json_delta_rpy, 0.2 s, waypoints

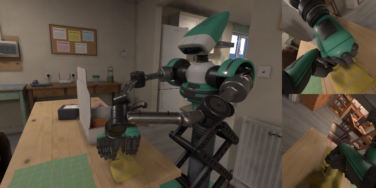R 540 113 838, 1 1 -100, 6 100 1, 0, tips 14 47 123, 21 51 126, 5 46 124, -12 47 122, -28 49 110. L 626 113 841, -1 -1 -100, 0 100 -1, 0, tips 14 -40 124, 21 -51 126, 4 -51 125, -13 -47 122, -28 -49 109. Base. Camera 796 638 1205, -47 -86 -21, -88 47 3

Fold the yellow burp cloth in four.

{"right": {"position": {"x": -1.7, "y": -1.3, "z": 10.3}, "rotation": {"roll": 0.0, "pitch": 0.1, "yaw": 0.0}, "thumb": {"thumb_x": 5.7, "thumb_y": 33.5, "thumb_z": -20.0}, "index": {"index_x": -2.2, "index_y": -22.9, "index_z": -11.3}, "middle": {"middle_x": 0.5, "middle_y": -8.8, "middle_z": -5.0}, "ring": {"ring_x": 0.0, "ring_y": -0.1, "ring_z": 0.0}, "little": {"little_x": 0.1, "little_y": 0.8, "little_z": 0.0}}, "left": {"position": {"x": -1.1, "y": 0.1, "z": 8.2}, "thumb": {"thumb_x": 6.4, "thumb_y": -36.5, "thumb_z": -20.1}, "index": {"index_x": -2.5, "index_y": 22.4, "index_z": -11.1}, "middle": {"middle_x": 0.5, "middle_y": 10.3, "middle_z": -5.8}, "ring": {"ring_x": 0.0, "ring_y": 0.1, "ring_z": 0.0}, "little": {"little_x": 0.1, "little_y": 0.1, "little_z": -0.1}}, "base": {"forward": 0.1, "left": 0.2, "turn_left": 0.0}}
